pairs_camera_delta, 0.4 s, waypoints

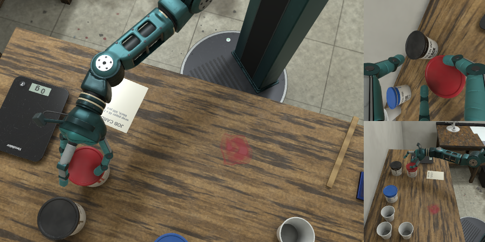R -244 110 827, -27 85 44, 25 -38 89, 83, tips 0 -51 153, 42 24 152, -42 24 152. Camera 966, 0 -28 -96

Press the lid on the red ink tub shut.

position x=+0 y=+4 z=+16 grip=-1 thumb thumb_x=+0 thumb_y=+3 thumb_z=+0 index index_x=+0 index_y=+0 index_z=+0 middle middle_x=-1 middle_y=+0 middle_z=+0
